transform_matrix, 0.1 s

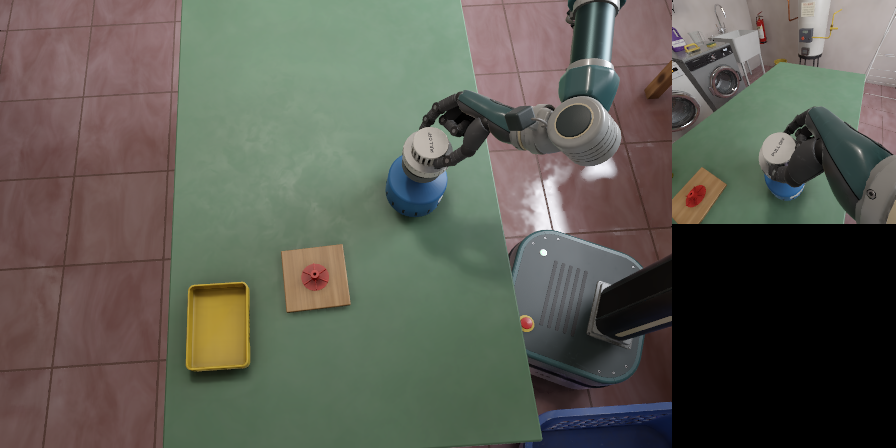R 531 115 185, 52 39 -76, 59 -80 0, 32, tips 15 14 124, 15 77 125, 6 46 63, -10 42 56, -22 42 51. Base. Camera 530 547 915, 12 -33 -94, -94 -35 0
matrix: 0.614 0.595 0.519 0.531 0.451 -0.804 0.388 0.115 0.648 -0.005 -0.762 0.185; gripper: 0.032; thumb: 0.015 0.014 0.124; index: 0.015 0.077 0.125; middle: 0.006 0.046 0.063; ring: -0.010 0.042 0.056; little: -0.022 0.042 0.051
base: 0.000 0.000 0.000

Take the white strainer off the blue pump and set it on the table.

matrix: 0.594 0.632 0.499 0.510 0.478 -0.775 0.413 0.138 0.647 -0.007 -0.762 0.191; gripper: 0.017; thumb: 0.016 0.035 0.120; index: 0.017 0.056 0.121; middle: 0.006 0.045 0.063; ring: -0.011 0.043 0.056; little: -0.021 0.041 0.051
